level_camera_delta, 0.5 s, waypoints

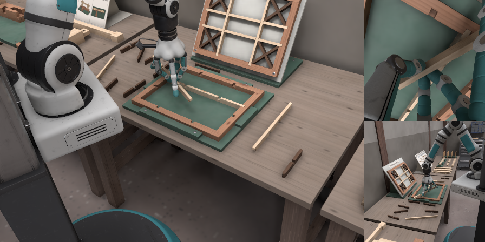R -89 696 1086, 0 100 -1, 91 0 42, 5, tips 0 -11 146, 100 -32 140, 6 8 146, -6 8 146, -100 -33 140. Base. Camera 769, -5 63 77, 100 8 0

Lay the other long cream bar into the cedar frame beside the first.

R567505422499447500495t500519487i500500500m489485488r511485488l500500500 B500500500
